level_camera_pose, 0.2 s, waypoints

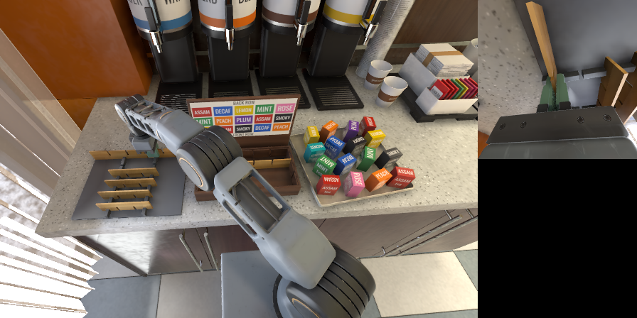R -293 611 489, -1 100 0, 4 0 -100, 3. Base. Head -4 53. Camera 645, 0 80 60, 100 0 0
R427653372499600500504500400003 B500500500 E500500

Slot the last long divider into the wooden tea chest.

R427643372500600500505500400000
